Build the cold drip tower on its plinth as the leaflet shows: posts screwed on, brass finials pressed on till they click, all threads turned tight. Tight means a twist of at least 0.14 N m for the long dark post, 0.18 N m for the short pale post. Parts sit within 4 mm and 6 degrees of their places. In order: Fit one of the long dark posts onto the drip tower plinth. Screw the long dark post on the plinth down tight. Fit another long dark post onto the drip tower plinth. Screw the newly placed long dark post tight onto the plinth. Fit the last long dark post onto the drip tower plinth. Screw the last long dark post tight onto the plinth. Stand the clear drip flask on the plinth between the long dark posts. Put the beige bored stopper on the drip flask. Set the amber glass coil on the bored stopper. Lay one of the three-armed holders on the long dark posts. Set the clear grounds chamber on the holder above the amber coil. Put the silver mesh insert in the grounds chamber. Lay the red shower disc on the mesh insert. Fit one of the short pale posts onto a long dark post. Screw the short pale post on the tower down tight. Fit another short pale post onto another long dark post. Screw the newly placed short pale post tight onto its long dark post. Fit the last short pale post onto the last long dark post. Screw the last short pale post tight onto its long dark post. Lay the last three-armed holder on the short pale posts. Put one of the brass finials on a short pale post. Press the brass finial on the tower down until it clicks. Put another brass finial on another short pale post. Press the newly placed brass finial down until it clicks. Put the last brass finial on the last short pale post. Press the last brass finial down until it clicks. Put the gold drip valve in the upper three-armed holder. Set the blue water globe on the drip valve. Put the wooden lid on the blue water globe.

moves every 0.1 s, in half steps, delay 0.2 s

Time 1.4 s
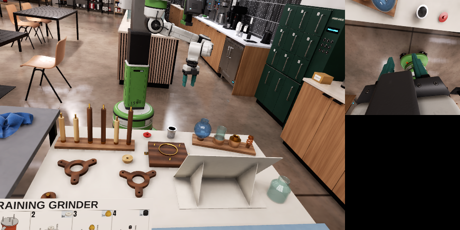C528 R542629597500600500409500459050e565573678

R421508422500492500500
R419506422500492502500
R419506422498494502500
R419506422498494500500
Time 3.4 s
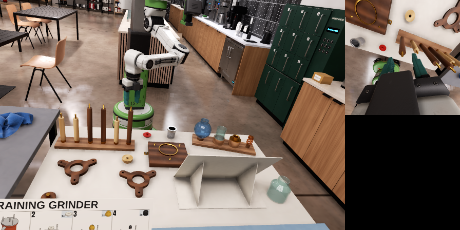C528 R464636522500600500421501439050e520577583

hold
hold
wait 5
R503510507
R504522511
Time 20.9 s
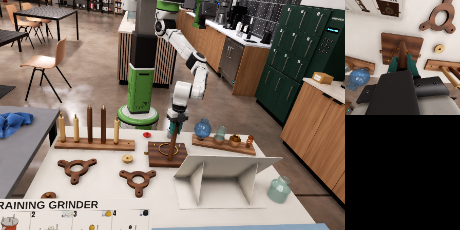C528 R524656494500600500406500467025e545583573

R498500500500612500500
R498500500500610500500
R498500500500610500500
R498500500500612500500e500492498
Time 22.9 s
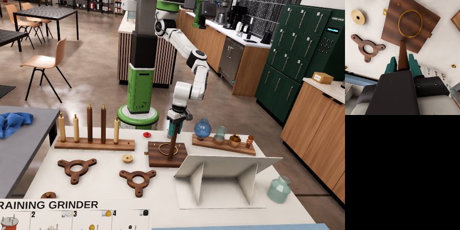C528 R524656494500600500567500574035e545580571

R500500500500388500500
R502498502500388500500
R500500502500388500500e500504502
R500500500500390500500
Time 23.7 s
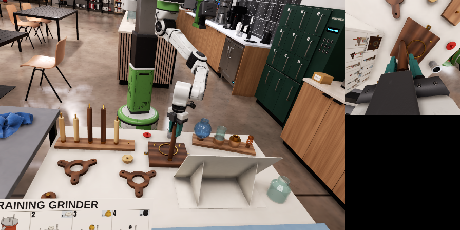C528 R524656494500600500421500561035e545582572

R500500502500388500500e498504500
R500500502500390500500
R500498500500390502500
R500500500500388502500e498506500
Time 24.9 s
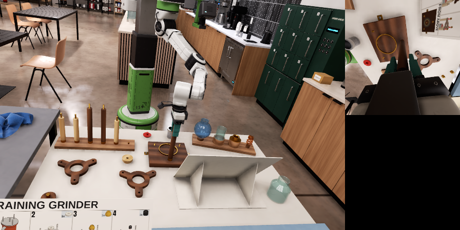C528 R524656494500600500525500403035e544586573

hold
hold
R500498500500500500465
hold
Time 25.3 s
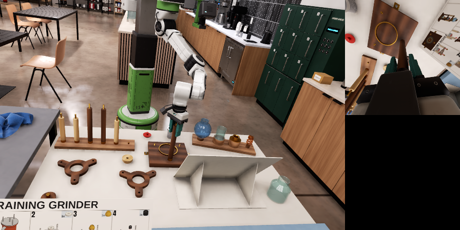C528 R524656494500600500568501427035e543588574

hold
hold
hold
hold
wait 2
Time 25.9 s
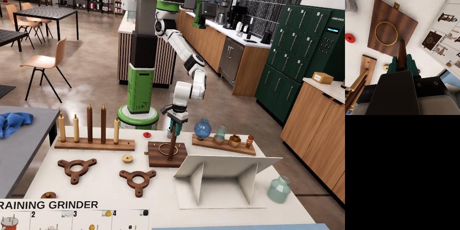C528 R524656494500600500568500427026e543588574

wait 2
R500500500500546500500e505490497
R500500500500592500500
R500500500500610500500
R500500500500612500500
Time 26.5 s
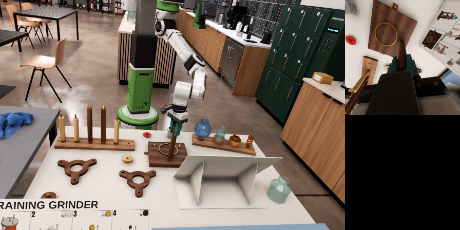C528 R524656494500600500559500419025e544587573

R500500500500612500500e504488501
R500500500500612500500
R500500500500612500500
R500500500498610500500
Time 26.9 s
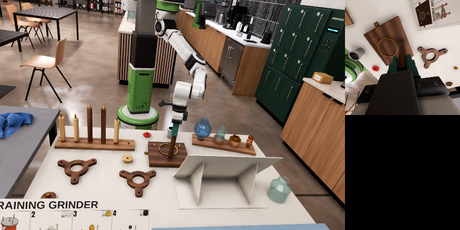C528 R524656494500600500480500402025e544585573

R500500500498610500500e505490497
R500500498500612500500
R500500498500612500500
R498500498498612500500
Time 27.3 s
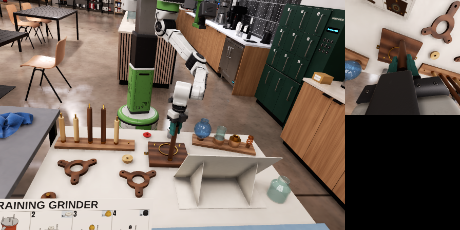C528 R524656494500600500415500448025e545584573

R498500498498612500500e504492499
R498500498498612500500
R498500498498612500500
R498500498498612500500
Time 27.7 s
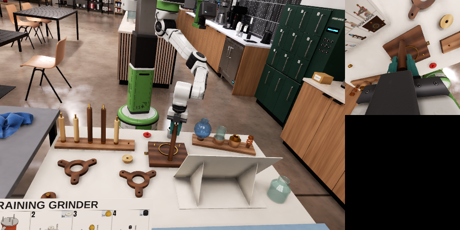C528 R524656494500600500404500528025e545582572

R498500500498610500500e502492498
R498500500498610500500
R498500500500612500500
R496500499500612500500
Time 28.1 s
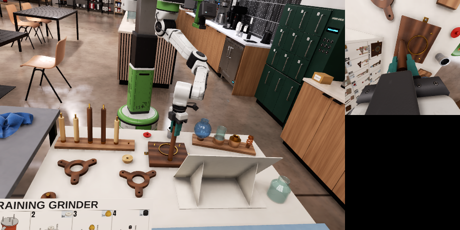C528 R524656494500600500455500589025e545581572

R496500499500612500500e500494498
R496500499500612502500
R498500500500612500500
R498500502500604500510e502494500
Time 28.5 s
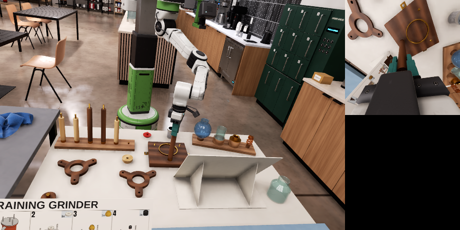C528 R524656494500600500535500594025e545580572

R498500502500566500500
hold
R498500502500504500500
hold
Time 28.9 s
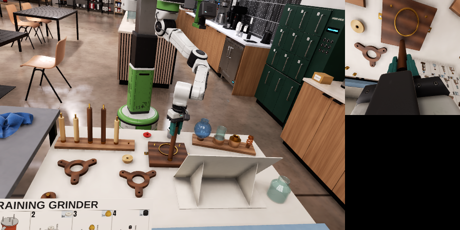C528 R524656494500600500587500550025e546579571

hold
R500498500500492500500
R500498500500454500500
R500500500500412500500
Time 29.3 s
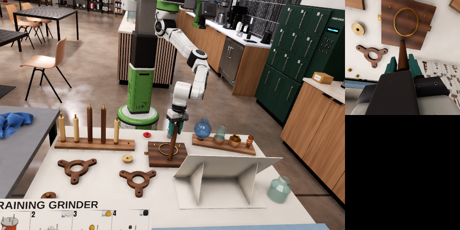C528 R524656494500600500588500548035e545579571

R500500500500392500500e501502504
R500498500500390500500
R500498500500390500500
R500500500500388500500e500502502
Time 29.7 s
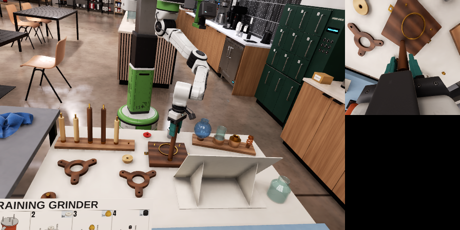C528 R524656494500600500551500586035e545580572

R500500500500388500500
R500498500500388500500
R500498502500388500500
R500498502500390500500e502502502
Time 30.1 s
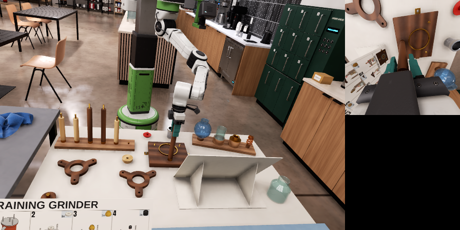C528 R524656494500600500471500596035e545581572

R500498500500390500500
R500500498500388500500
R500500500500388500500
R500500502500388500500e500502500
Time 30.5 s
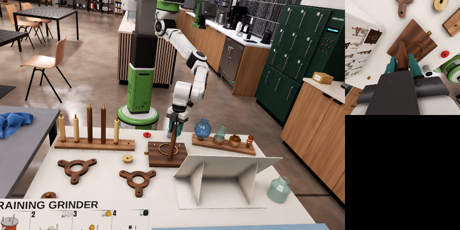C528 R524656494500600500410500544035e545582572

R500500502500388500500
R500498500500390500500
R500498500500390500500
R500498500500388500500e498504500
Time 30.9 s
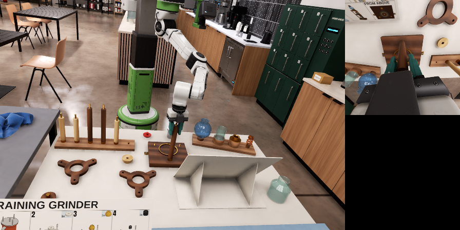C528 R524656494500600500407500463035e545583573

R500500500500388500500
R500500500500390500500
R498498502500390500500e499506504
R498498502500388500500
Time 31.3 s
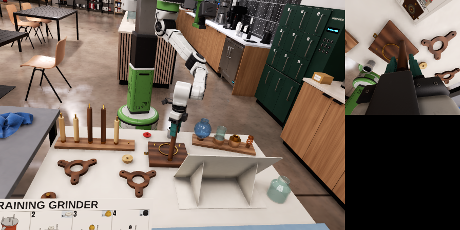C528 R524656494500600500464500407035e544585573

R500498500500388500500
R500500500500396500500e498506502
R500500500500434500500
hold
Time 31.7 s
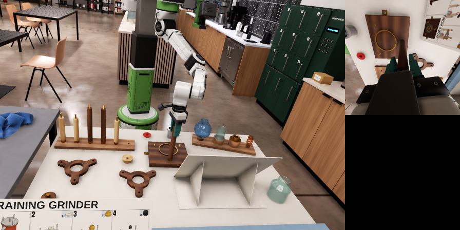C528 R524656494500600501544501410035e544587573

hold
R500498500500500500465
hold
hold
hold
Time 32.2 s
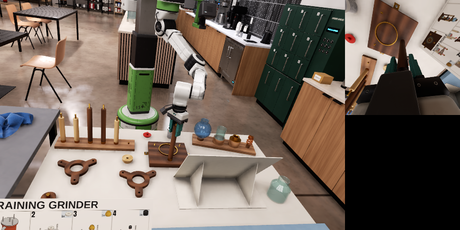C528 R524656494500600501568501427035e543587573

hold
hold
hold
hold
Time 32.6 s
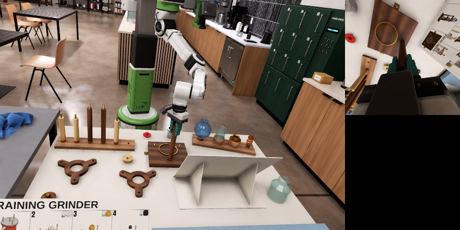C528 R524656494500600501568501427025e543587573

R500500502500546500500
R500500502500590500500
R500500500500608500500e504490499
R500500500500610500500
R500500500500610500500
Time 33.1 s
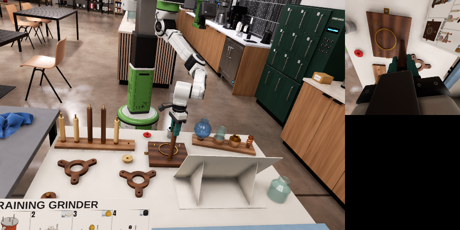C528 R524656494500600501532500405025e544586573

R500500500500608500500e502490498
R500500500500608500500
R500500500500610500500
R500500500500610500500
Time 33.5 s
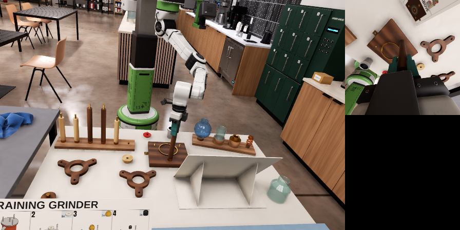C528 R524656494500600500454500411025e544584573

R500500498500610500500e502490498
R500500498500610500500
R498500498500610500500
R498500498500608500500
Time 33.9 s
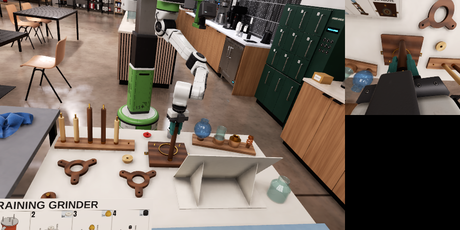C528 R524656494500600500404500473025e545583573

R498500498500608500500e500490498
R498500498500610500500
R498500498500610500500
R498500500500610500500
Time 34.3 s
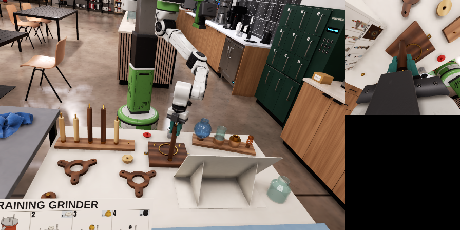C528 R524656494500600500414500551025e545582572

R498500500500610500500e500492498
R498500500500610500500
R496500499500606500500
R496500499500590500500
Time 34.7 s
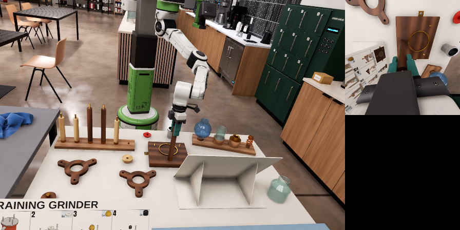C528 R524656494500600500478500598025e546581572

R496500499500572500500e500494500
R498500500500564500500
R500500498500564500500
R500500500500564500500
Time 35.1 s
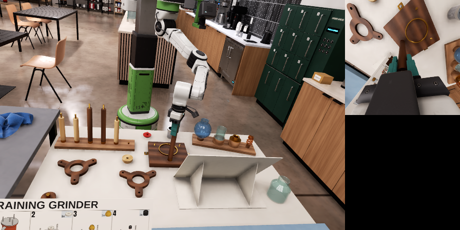C528 R524656494500600500538500593025e545580572

R500500498500564500500
R498500500500562500500e500492498
R498500500500558500500
R500500500500538500500
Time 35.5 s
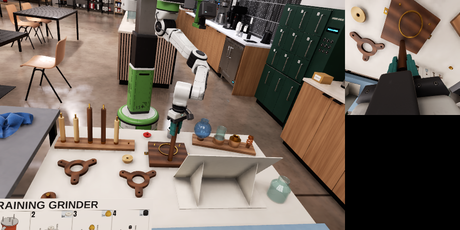C528 R524656494500600500575500566026e545580572

R498500500500516502500
hold
hold
R498500500500522500500
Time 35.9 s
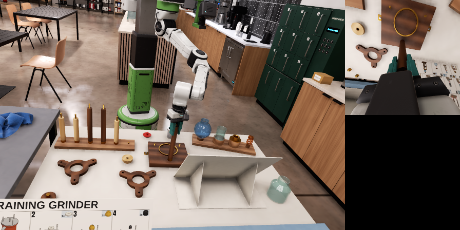C528 R524656494500600500588500548025e546579571

R498500500500538500500
R498500500498530500500
hold
R498500500500506500500
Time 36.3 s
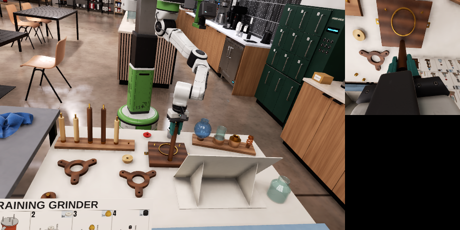C528 R524656494500600500594500534026e545579571

hold
hold
R498500500500504500517
hold
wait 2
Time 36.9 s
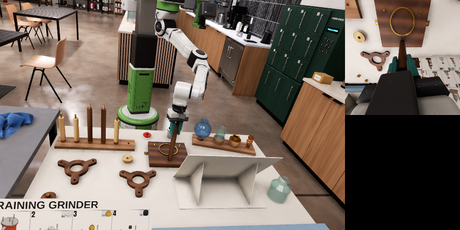C528 R524656494500600500595500532025e545579571

hold
hold
hold
hold
hold
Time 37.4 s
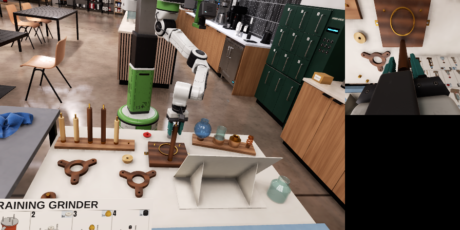C528 R524656494500600500595500531042e545579571

R500484502
R500464502
R500436500
R498414500500498502500e520452499
R483402503500490502500
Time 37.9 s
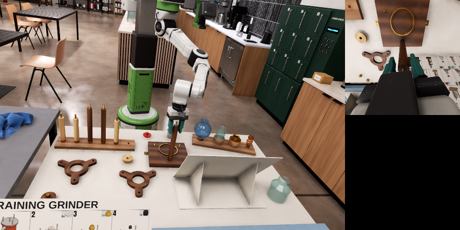C528 R524653494500600500595500531042e547577572

R464404510500480500508
R439418514500468500500
R422434520502458500500
R407452523502452500500
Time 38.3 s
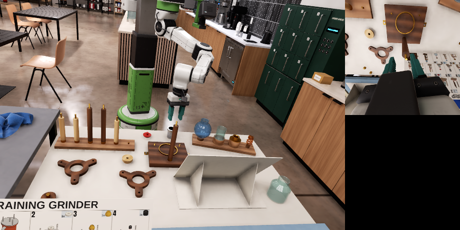C528 R520633495500600499593501538042e550568572

R401466524500448500500e475484480
R399476524500444500500e466488474
R397484524502442500500e461496476
R395492525502444502500e457502475
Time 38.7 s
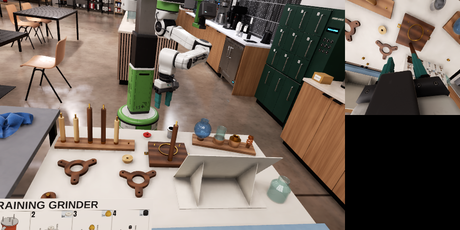C528 R501622500500600499575500567050e547563569

R397496526500444500500
R397500526500444500500
R395506525500444500500
R397512526500442500500
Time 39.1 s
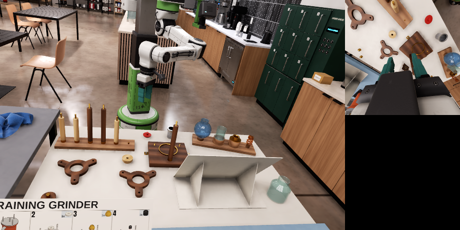C528 R479620505500600500541500591050e538563563

R397516526500442500500e437510478
R399520526500444502500e434510479
R401524524500446502500
R405530523500448500500
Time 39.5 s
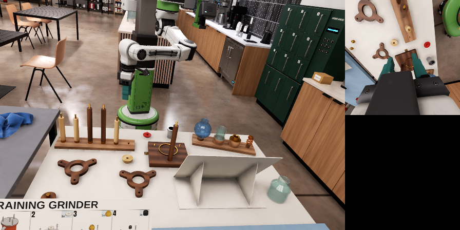C528 R457622511500600500499500600050e525565558

R412534520500452500500
R428536517500462502500
R449536514500472502500
R470530507500484500500
